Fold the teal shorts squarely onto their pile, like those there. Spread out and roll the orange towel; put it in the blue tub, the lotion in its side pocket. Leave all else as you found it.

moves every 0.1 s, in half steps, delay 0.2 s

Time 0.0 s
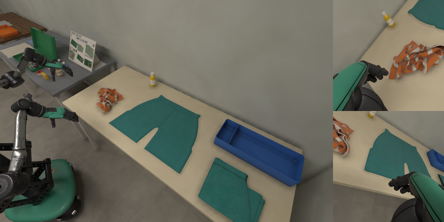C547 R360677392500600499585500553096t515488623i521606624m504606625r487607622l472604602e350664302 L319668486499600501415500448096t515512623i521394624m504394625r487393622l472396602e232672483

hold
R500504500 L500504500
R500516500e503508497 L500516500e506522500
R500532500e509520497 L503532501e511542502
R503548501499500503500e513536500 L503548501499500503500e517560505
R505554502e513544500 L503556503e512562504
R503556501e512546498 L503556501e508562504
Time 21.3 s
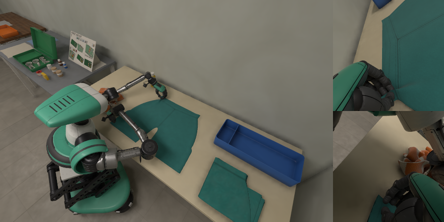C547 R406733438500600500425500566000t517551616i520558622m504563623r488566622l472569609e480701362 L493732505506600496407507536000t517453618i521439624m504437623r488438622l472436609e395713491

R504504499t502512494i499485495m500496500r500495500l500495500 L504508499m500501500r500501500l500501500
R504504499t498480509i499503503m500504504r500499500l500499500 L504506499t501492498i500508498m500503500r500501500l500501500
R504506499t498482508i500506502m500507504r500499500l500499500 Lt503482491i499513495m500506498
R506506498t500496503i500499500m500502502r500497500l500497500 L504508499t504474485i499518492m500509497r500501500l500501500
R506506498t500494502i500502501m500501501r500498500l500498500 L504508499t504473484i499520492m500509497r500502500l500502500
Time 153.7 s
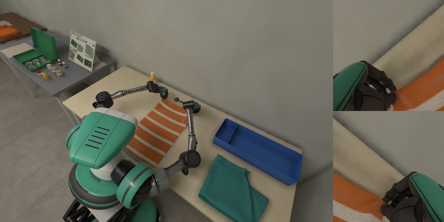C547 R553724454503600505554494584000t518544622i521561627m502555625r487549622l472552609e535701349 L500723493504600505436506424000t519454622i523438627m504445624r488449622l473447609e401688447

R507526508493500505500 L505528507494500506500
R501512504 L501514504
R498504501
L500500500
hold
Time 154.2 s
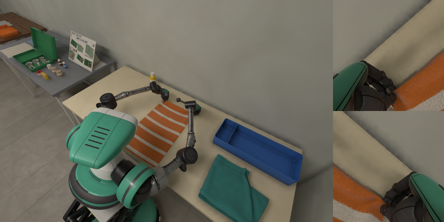C547 R554729456500600500554500584000t518544622i521561627m503556625r487549622l472552609e532701353 L501729494500600500436500423000t519454622i523438627m504445624r488449622l473447609e405689446

hold
hold
R503498501
hold
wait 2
R501498502t503534479i499472487m502489494r500501500 L501500502t502469481i496527488m501509496r500499500
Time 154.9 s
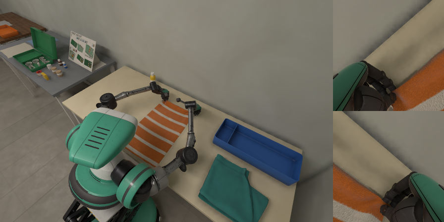C547 R554730456500600500554500584000t518544622i521561627m503556625r487549622l472552609e532701353 L501729494500600500436500423000t519454622i523438627m504445624r488449622l473447609e406689446

Rt500519491i499481493m501494497r500504500l500504500 Lt499484492i497518493m500504498r500496500l499497500
R501500504t497497500i500495497m501502499r500508500l501506500 L503500503t497505501i498506498m500497501r500492500l500494500
Rt496492501i501497498m500502500r500508500l499507500 L503500503t497511502i498503498m500496501l500493500
R503498503497502499500t496486501i501502498m500508500r500511500l498510500 L503500503t496517502i498498498m500491501r500491500l500491500
Rt497490502i500501499m500505501r500504500l500505500 L501498504t497512502i499500499m500496501r500497500l500496500
R501498502500500500500t499490501i500506500m500507501r500507500l501508500 L501498504t499510501i500494500m500494500r500494500l500493500
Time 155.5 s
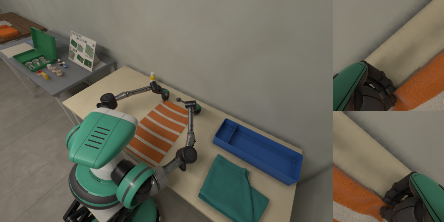C547 R554730457500600500554500584006t516538623i521559625m504558625r487557622l472558609e532701354 L501729495500600500436500423005t516461623i521441625m504442625r488441622l473440609e407689446

R501500502t500497500i500504500m500503500r500504500l501504500 Lt500503500i500497501m500498500r500497500l500496500
R503500503t501495500i500508501m500506500r500508500l500508500 L503498501t501505500i500492501m500494500r500492500l500492500
Rt501499500i500502501m500502500r500503500l500503500 L503498503t501501500i500497500m500498500r500497500l500498500
R501498502t500494500i500506500m500506500r500506500l500507500 L503498503t500506500i500493500m500493500r500493500l500494500
R501496502t500498500i500501500m500502500r500501500l500502500 L503496501t500501500i500499500m500498500r500499500l500499500
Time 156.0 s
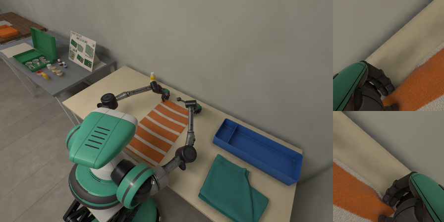C547 R555730458500600500554500584026t515526624i521567625m504567625r487568622l472569609e531700355 L502729496500600500436500423026t515474624i521433626m504433625r488432622l472430609e408689446

R501486502t500494500i500506500m500506500r500506500l500506500 L500488500t500506500i500494500m500494500r500494500l500494500
R500474500t500498500i500502500m500502500r500502500l500502500 L498476501t500502500i500498500m500499500r500498500l500498500
R499466498t500495500i500505500m500505500r500505500l500505500 L497470499t500505500i500495500m500495500r500495500l500494500e500480500
R496466495t500498500i500502500m500501500r500501500l500501500 L499468496t500502500i500499500m500498500r500499500l500498500
R487468488t500497500i500503500m500503500r500503500l500503500 L492470484500498500500t500504500i500497500m500496500r500497500l500497500
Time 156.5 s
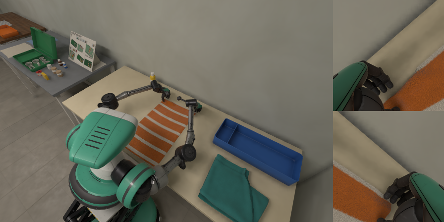C547 R555726458500600500554500584037t515521624i521572626m504573625r487573622l472575609e530698356 L502726496500600500436500423037t515479624i521427625m504428625r488427622l472425609e408687445

R477468478 L485470471t500502500m500499500
R473468472t500498500i500502500m500502500r500502500e519494476 L481468464t500502500i500498500m500498500r500498500l500498500
R470468470t500498500r500502500l501502500 L483468464i500498500r500498500
R472468470m500501500 L483468464i500499500r500499500l500499500
R470472470498500501500i500501500m500501500l500501500 L483470464t500501500i500499500m500499500r500499500l500499500
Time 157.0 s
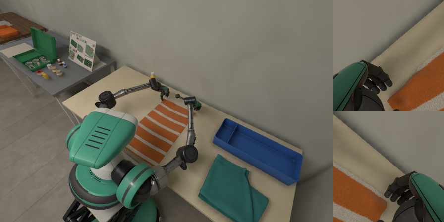C547 R551718454500600500554500584044t515517624i521576626m504577626r487577622l472579609e534696352 L499718491500600500436500423044t515483624i521424625m504423626r488423622l472421609e403684447

R471470472 L481470466
R473470474 L484470468
R483480483 L490480478
hold
hold
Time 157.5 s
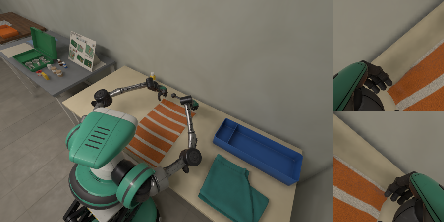C547 R544711447500600500554500584046t515516624i521577626m504578626r487578622l472580609e537696348 L495711482500600501437501423046t515484624i521423625m504422626r488422622l472420609e397681447

hold
hold
hold
R499498498
R497498499
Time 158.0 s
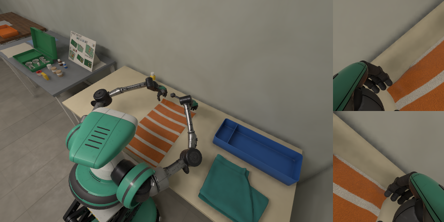C547 R544710446500600500554500584046t515516624i521577626m504578626r487578622l472580609e537696348 L495710482500600500437500423046t515484624i521423625m504422626r488422622l472420609e398681447

hold
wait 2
B498500500
B490499500
R499498498 B478499501
B466498501
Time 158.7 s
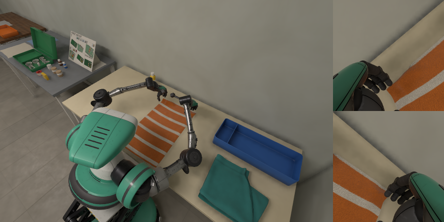C547 R543711446500600499554501584046t515516624i521577626m504578626r487578622l472580609e536696347 L495711481500600500436500423046t515484624i521423625m504422626r488422622l472420609e397682446

L493490492 B456498501
B448497501
B441497502
B435496502
B431496502
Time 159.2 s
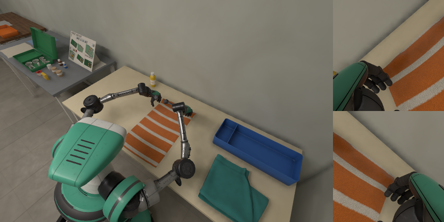C547 R529710427500600499554501584046t515516624i521577626m504578626r487578622l472580609e522696328 L480711462500600500437500423046t515484624i521423625m504422626r488422622l472420609e383682427

B430496502
B431497502
B434497502
B440497502
B447497501
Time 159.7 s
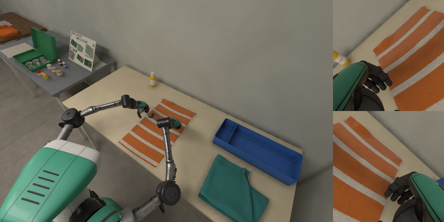C547 R508710398500600500553500585046t515516624i521577626m504578626r487578622l472580609e503696300 L459710432500600500437500422046t515484624i521423625m504422626r488422622l472420609e362682397

B456497501
B465498501
B477499501
B489500500
hold
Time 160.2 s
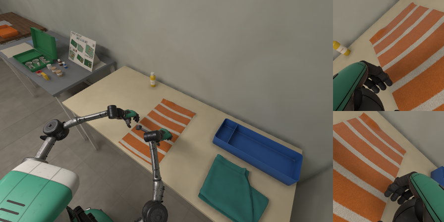C547 R496710380500600500553500585046t515516624i521577626m504578626r487578622l472580609e491696282 L447710415500600500438500422046t515484624i521423625m504422626r488422622l472420609e350682380

hold
hold
hold
hold
hold
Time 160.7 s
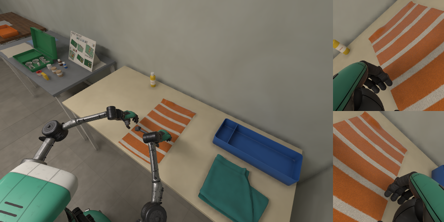C547 R496710380500600500553500585046t515516624i521577626m504578626r487578622l472580609e490696282 L447710415500600500438500422046t515484624i521423625m504422626r488422622l472420609e350682379

hold
R495502491505500496500t500498500i500502500m500501500r500502500l500501500 L494502489505500496500t500502500i500499500m500499500r500499500l500498500
R486504480511500494500m500502500l500502500 L487504477510500492500i500498500m500498500r500498500
R480508469514498493500t500497500i500503500m500503500r500502500l500503500 L481508464513498489500t501503500i500497500m500498500r500497500l500498500
R476510464517498489500r500502500 L479510459515498488500m500498500
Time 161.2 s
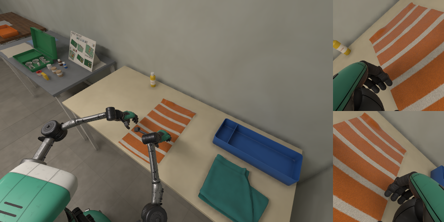C547 R495711379502600503553496585048t515515624i521579626m504579626r487579622l472581609e492698279 L446711413503600504438504422049t514485624i521422625m504421626r488421622l472419609e346682379

R473514461519498489500t500497500i500502500m500502500r500502500l500502500 L477512455517498488500t500503500i500498500m500498500r500498500l500498500
R472516459521500488500i500502500m500502500r500502500 L477514453519498487500t500502500i500498500m500498500r500498500l500498500
R472516457521500488500t500498500i500502500m500502500r500502500l500502500 L475516449518498485500t500502500i500498500m500498500r500498500l500497500
R472516457519498489500t501498500i500502500m500502500r500502500 L475516449518500485500t500502500i500498500m500498500r500498500e456510497
R473514461519498489500t501498500i499502500m500502500r500503500l501502500 L477514453517500488500t500502500i500498500m500497500r500498500l500498500e463508497
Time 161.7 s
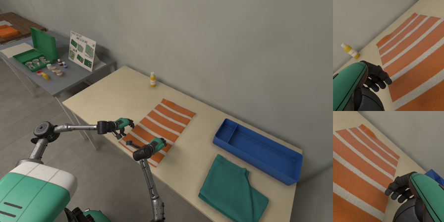C547 R488714369513597521551475583055t514512624i522582626m504582626r487582622l472585609e498706265 L440714402515597520441525423055t515488625i521418625m504418626r487418622l472415609e334686380

R476514464517498489500t500498500i499502500m500502500l501502500 L479512459517498488500t500502500i500498500r500498500e469510496
R480512469514498491500t500497500i500502500m500502500r500502500l500502500 L481512464513498489500t500503500i500498500m500498500r500498500l500498500
R482510475512498491500t500498500 L485508471510500492500t500502500i500498500r500498500
R488506485507500495500i500501500 L491506482505500496500
R496502495
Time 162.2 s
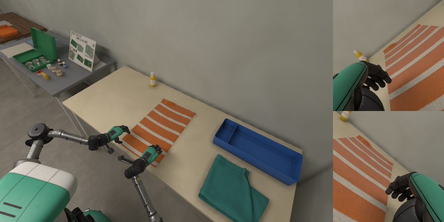C547 R483717361521591536546459579061t515508624i521585626m504585625r487585622l472588609e499711252 L436717393525591533446541427061t515491625i521415625m504415626r487415622l472412609e327689379

hold
hold
R495506491509500495500t500498500i500502500m500502500r500502500l500502500 L493506492509500495500t500502500i500499500m500498500r500499500l501499500
R488514483516502490500t500497500i500503500m500503500r500503500l500503499 L488512485517500488500t500503500i500497500m500497500r500497500l501498499
R484520478519502489500i500503500m500503500r500503500e500514466 L484518480520500486500l500498499
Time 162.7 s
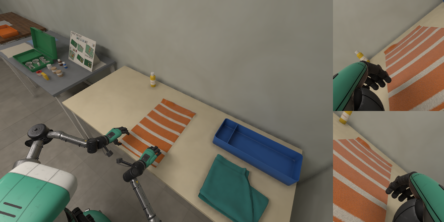C547 R482718360523590538546456577063t515508624i521586626m504585625r487586622l472589609e499711251 L435718392526590536447544428063t515492625i521414625m504415626r487414622l472411609e326690379

R484518480520502486500t500497500i500503500m500503500r500503500l500502499 L484516480519498487500t500503500i500497500m500497500r500497500l500498499
R484518480520502486500 L485518482519498487500
R484518480521502488500t500497500i500503500m500503500r500503500l500502499 L485518482520500484500t500503500i500497500m500497500r500497500l499494498
R484520480521500488500 L482518481520500484500e487520494
R484520480520500486500t500497500i500503500m500503500r500503500l500503499 L482518481519500487500t500503500i500497500m500497500r500497500l499494498e492518495
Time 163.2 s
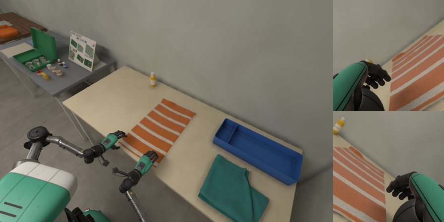C547 R478722356533578553541437566071t515504625i521590626m504590625r487590622l472592608e499716242 L431722387537578551454563437071t515496625i521410626m504410626r487409622l473411609e322696377

R484518480519502487500 L487518481519500487500e497520497
R487520481519502489500t500497500i500503500m500503500r500503500l500502499 L485520482519498487500t500503500i500497500m501497500r500497500l500497499e499524496
R485520482521502488500i500502500 L485520482520500486500l500498499e498528494
R485520482520502486500 L488518483520500486500e501524496
R492528490517502489500 L493528492517500488500e508526497
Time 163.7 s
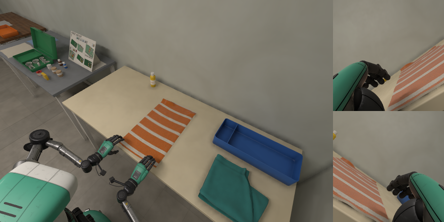C547 R475726351542563566534422553079t515500625i521594626m504594625r487595622l472595607e496721236 L428726383545562564463578450079t515500625i521406626m504406626r487405622l472405607e320701376

R503534501516500490500 L501534502513500489500e512524498
R505542507514500491500 L505542507512500491500e515526499
R505538509514500491500 L505538507514500491500e516524498
R505540507514500491500 L504540505514500491500
R505536507512500491500 L505536507512500491500
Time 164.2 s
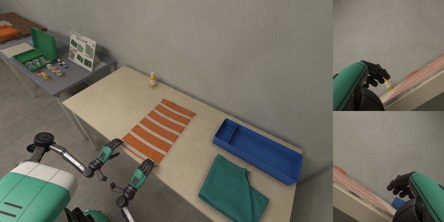C547 R475735351547549573526413541080t515499625i521594626m504594625r487595622l472595606e493727234 L428734383551549571471587461080t515501625i521405626m504406626r487405622l473406608e323708376

R506526511507500495500 L508526510506500494500
R512512515 L510512516503500497500
R512504517 L512504517
R512502517 L512504517
R512502517 L512504517
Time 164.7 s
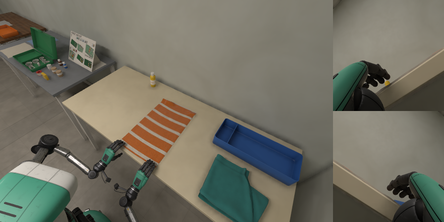C547 R477740354549543576523410536080t515499625i521594626m504594625r487595622l472595606e491730236 L430739387553542574476591466080t515501625i521405626m504406626r487405622l473406608e326712375

R512502517 L511502517
R508502510 L508500510
hold
hold
hold
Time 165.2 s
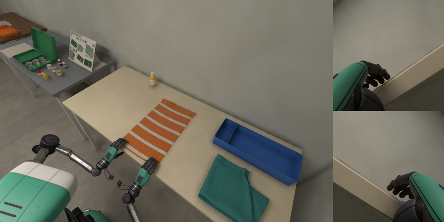C547 R479741357549543576523410536080t515499625i521594626m504594625r487595622l472595606e491731237 L432740390553542574476591466080t515501625i521405626m504406626r487405622l473406608e327712376

hold
hold
L497500499
hold
R498500501
L500500500
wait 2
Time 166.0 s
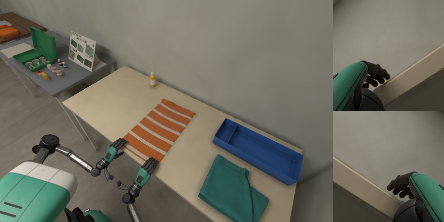C547 R479741358549543576523410536080t515499625i521594626m504594625r487595622l472595606e491731237 L432740390553542574476591466080t515501625i521405626m504406626r487405622l473406608e327712376

R500502500 L500502500
hold
R499504498 L500504500
R499504498 L499504498
R500504500 L499504498e505496502
R500504500 L500504500
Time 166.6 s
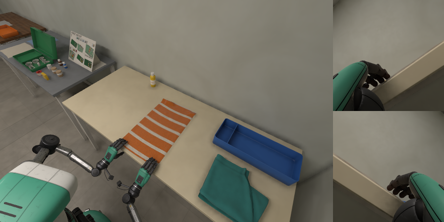C547 R479742357549543576523410536080t515499625i521594626m504594625r487595622l472595606e491731237 L432741390553542574476591466080t515501625i521405626m504406626r487405622l473406608e327712376

R500504500e503496503 L500504500
R500504500 L500504500
R500502500 L500504500
R499504498 L500504500
R500506500 L500504500m499500500
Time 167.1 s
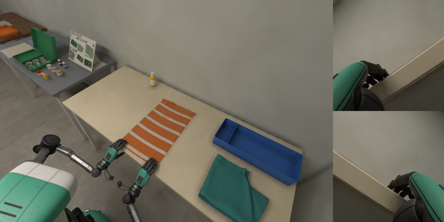C547 R479743358549543576523410536080t515499625i521594626m504594625r487595622l472595606e491731238 L432742390553542574476591466081t515501625i521405626m504405625r487405622l473406608e328712376

R500500500 L500500500i500501500
hold
Lm500502500
Li500502500
hold
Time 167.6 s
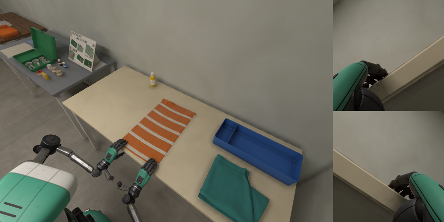C547 R479743357549543576523410536080t515499625i521595626m504595625r487595622l472595606e491731238 L432742390553542574476591466081t515501625i521405625m504405625r487405622l473406607e328712376

Lm500502500
hold
Lm500502500
Li499502500
R499502498
hold
R499502496502500499500 L497500497502500499500m500503500
R495502493506500498500 L495502491504500499500
R491504488508500497500 L491502488505500496500i500502501
R489504487507500495500m501499500 L491502488505500496500i501502501
R491502488507500495500 L492502490505500496500
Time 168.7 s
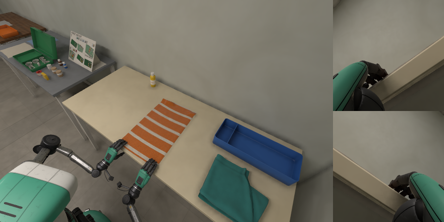C547 R478744356549540577522409534081t515499625i521595626m504595625r487595622l472595606e490732237 L431743389553540575476592468080t515501625i520405625m504406625r487405622l473406607e328713375

R491502488507500495500i500499500 L492504490507500495500
R491502488507500495500 L492504490507500495500
R491502488507500495500 L491504488507500495500
R491502488507500495500 L493502488505500496500
R491502488507500495500 L493502488505500496500
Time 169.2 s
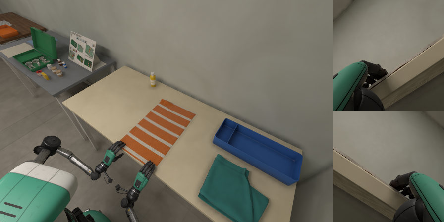C547 R476744353551534579518406528081t515499625i521595626m504595625r487595622l472595606e489733236 L429743386555534577480594473080t515501625i521406626m504406625r487405622l473406607e328715375

R491502488506500498500 L493504488505500496500i500502500
R490504489506500498500i500499500 L491504488506500494500
R490504489507500495500 L491504488506500494500
R491504488507500495500m499498500 L491504488505500496500
R494502489507500495500 L494504489505500496500
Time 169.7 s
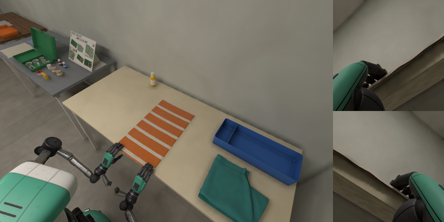C547 R474745350552528581515404523081t515499625i521595625m504595625r487595622l472595606e488734235 L427743383556527578484596478080t515501625i521406625m504406625r487405622l473406607e328717374

R494502489507500495500i500498500m499498499 L495504491507500495500
R493504492509500495500m500498499 L495504493509500495500
R494504494509500495500 L495504493509500495500i499503500e511504500
R494504494509500495500 L495504493508500493500e510506498
R495504491509500495500 L495504493508500493500e504512494
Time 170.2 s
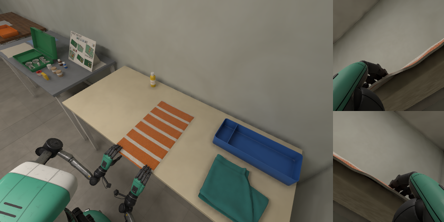C547 R472745348553519583511402516080t515499625i521595625m503595625r487595622l472595606e487736235 L426744381557520580488598484080t515501625i521405625m504405625r487405622l473406607e330719374

Le498512494
Rm501498501 Li500501500m501500500
L500498500i501499500m500499500
Li501498500m500498500
R500500500
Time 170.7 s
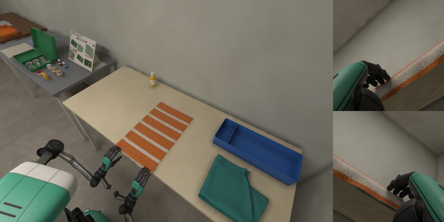C547 R471746347553514584508401512080t515499625i521594625m504594625r487595622l472595606e487737235 L425744380558515580492599488078t515501625i520408625m504407625r487405622l473406607e330721373

Ri500501500 Li500499500
hold
R503500501m500499500 L501498502
hold
L501500502
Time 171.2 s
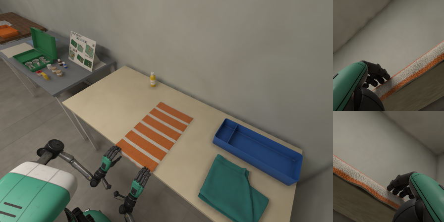C547 R471745347553514584508401512080t515499625i521594625m504594625r487595622l472595606e487736235 L425744380558515580492599488080t515501625i521406625m504406625r487405622l473406607e330721373

Rm499499500
hold
hold
Rm500499500
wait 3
R501498502503500497500i500499500r500496500l500498502 L500498500504500499500r500503500l500501500
R501496502505500496500t500509501i500495501m500497500r500493500l501495502 L502496499507500495500t500492501i500505501m500503500r500507500l500504502
R501496502507500495500t500502500i500497500m500498500r500499500l501497502 L503494501507500495500t500499500i500502500m500502500r500502500l500502501
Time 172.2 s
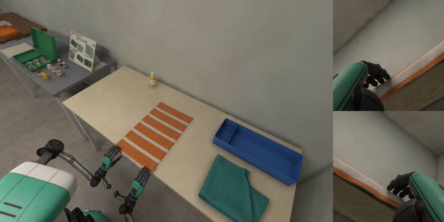C547 R471745347553514584508401511080t515499625i521595625m504594625r487595622l472595606e487737235 L425744380558514580492599488080t515501625i521406625m504406625r487405622l473406607e330721373

R501494502507502495500t500503500i500496500m500495500r500496500l500497501 L501494502507500495500t500497500i500504500m500505500r500504500l500501500e499508496
R501494502507502495500t500501499i500497499m500495500 L501494502507500495500t500499499m500505500l500501500e499510496
R499494503507502495500i500496500m500495500r500495500l500496501 L500496500507500495500i500504500m500505500r500505500l500503501
R499496503505500496500t500503500i500496500m500496500 L502494499507500495500t500497500i500504500m500504500
R501494502505500496500t500507500i500495500r500495500l500495500 L503494501507500495500t500495500i500504500m500505500r500504500l500504500e500508494
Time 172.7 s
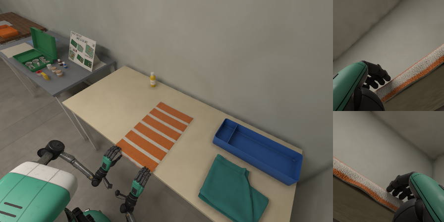C547 R472744347555506584503400505069t515505624i521589625m504588625r487588622l472590609e486738237 L426743381558507581496600494070t515496625i521411626m504411625r487412622l473410609e331723372

R501494502507502495500t501522499i500488500m500494500r500494500l500495500 L501494502507500495500t500495500i500504500
R501494502507502495500t500503500i500496500m500496500r500496500 L500494500507500495500t500496500i500504500m500505500r500504500l500503500
R501496502t500501500i500498500m500498500r500496500l500497500 L500496500503500497500t500496500i500504500l500502500
R500494500i500498500m500498500 L500494500t500491500i500504500r500505500l500504500
R500494500t500503500i500498500m500499500r500495500l500495500 L500494500t501476497i500511499m500506499
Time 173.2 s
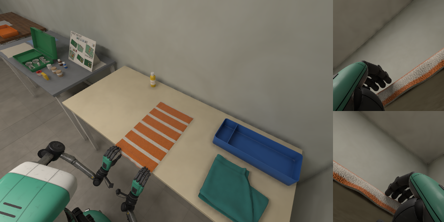C547 R472743348556500583499400500050t515517624i521580625m504582625r487582622l472583609e485738238 L426741381558500581500600501058t515490624i521417626m504418625r487417622l473415609e331724371

R500494500t501514498i500493499m500497499 L500492500t500498500i500504500m500505500r500504500l500503500
R500494500t500502500i500497500m500496500l500498500 L500494500t500499500i500502500m500502500r500503500l500503500
R500492500t500501500i500496500m500495500r500497500l500497500 L500494500t500505501i500501500m500501500
R499494498t499497501m500496501l500498500 L500494500t500497500i500503500r500506500l500507500
R499494498t500502500i500496500m500495500r500496500l500496500 L500492500t501485497i500508499m500504499r500506500
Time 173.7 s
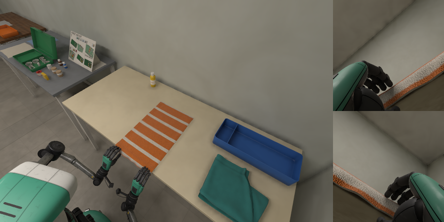C547 R472741348556500583500400500040t516522624i521575625m504578625r487576622l472578609e486738238 L426740381558500581500600500041t515480624i521425625m504424625r487423622l473421609e331723372

R500494500m500495500 L500494500t500498500i500503500m500504500r500504500l500503500
R500492500t500509498i500496499m500498499r500495500l500495500 L499494498t500500501i500503501m500504501r500503500l500503500
R500492500t500501500i500499500m500498500r500497500l500498500 L499494498i500501501m500503501
R500494500t500502500i500496500m500496500r500495500l500496500 L500492500t500498500i500504500m500504500r500504500l500504500
R500494500t500501501 L500494500m500501499r500504500l500504500
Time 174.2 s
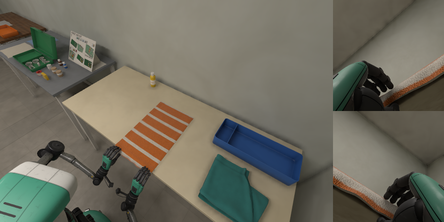C547 R472740348556500583500400500030t515526623i521570625m504572625r487570622l472572609e486737238 L426738381558500581500600500031t515475624i521430626m504428625r487430622l473428609e330723372

R500494500i500496500m500495500r500495500l500495500 L500494500t501483495i500510497m500504498r500506500l500506500
R500494500t500503500i500496500m500496500 L500494500t503469488i499517494m500508497
R500492500t500505500m500496500r500496500l500496500 L498492501t505461480i499522491m500511496
R499492498i500496500m500496500e507494502 L497494499t504472484m500509497r500502500l500502500
R499494498t500501500i500496500m500495500r500497500l500496500 L497496499t504476487i499520493m500506499r500503500l500503500
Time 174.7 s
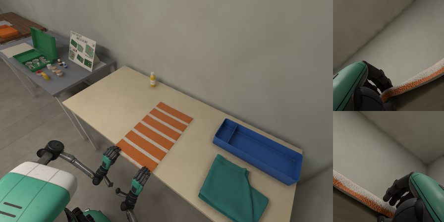C547 R472738348556500583500400500025t515526624i521565625m504566625r487564622l472567609e486737237 L426737381558500581500600500003t516457619i521440623m504436623r487437622l473435609e330722372

R499494498498500501500t500505499i500498500m500499500r500497500 L499496496498500501500t504477486i499521492m500506499r500504500l500504500
R499492496t501523493i500492497m500496498r500496500l500496500 L499494496t504476486i500523491m500507499r500504500l500504500
R497492497t504540484i499484494m500492496 L499494496499500503500t505474484i502524490m500508498r500504500l500504500
R497490497501500502500t506549475i499480491m500489495 L497494497i503525490r500503500
R494484496501500502500r500498500l501498500 L496492495498500501500t506473483m501508497r500503500l500502500
